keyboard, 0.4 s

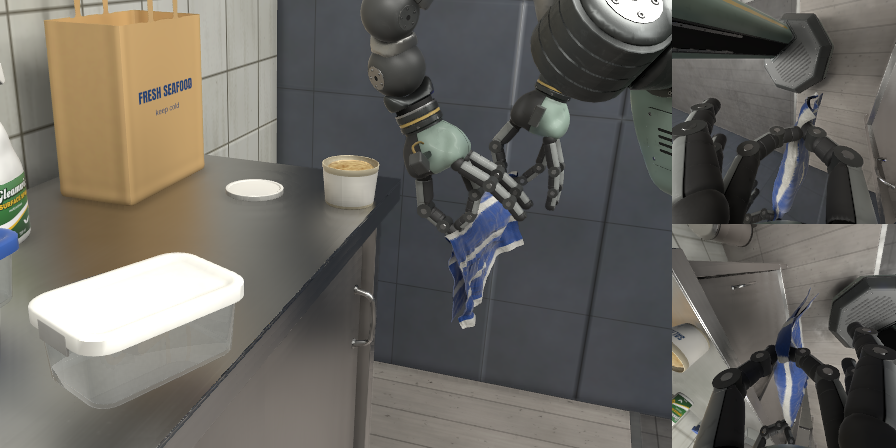R 298 349 1189, -32 95 5, 86 31 -41, 0, tips 0 -13 145, 23 77 145, 0 3 147, -23 78 145. L 194 353 977, 47 87 -16, -79 49 36, 0, tips 0 26 148, 23 -78 145, 0 13 137, -23 -78 145. Camera 423, 1 35 94, 100 -3 0

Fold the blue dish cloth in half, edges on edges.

-
